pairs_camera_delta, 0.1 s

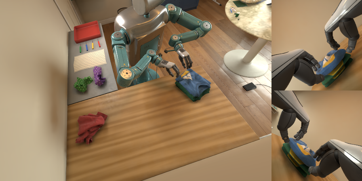R 278 -110 921, 56 73 39, 53 5 -85, 28, tips 15 25 125, 21 68 126, 4 68 125. L 369 -173 949, 34 88 33, -26 -25 93, 23, tips 15 -29 125, 21 -66 125, 4 -67 125. Base. Camera 818, -12 -54 -83

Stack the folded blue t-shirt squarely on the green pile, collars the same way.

R: position x=-1 y=-9 z=-15 rotation rx=+5.1 ry=-3.7 rz=+1.7 grip=-1 thumb thumb_x=+0 thumb_y=+1 thumb_z=+0 index index_x=+0 index_y=+0 index_z=-1 middle middle_x=+0 middle_y=+1 middle_z=+0 | L: position x=-1 y=-9 z=-15 rotation rx=+5.1 ry=-3.5 rz=+1.5 grip=+4 thumb thumb_x=+0 thumb_y=+2 thumb_z=+0 index index_x=+0 index_y=-2 index_z=+0 middle middle_x=+0 middle_y=-2 middle_z=+0 | base forward=+0 left=+0 turn_left=+0.0
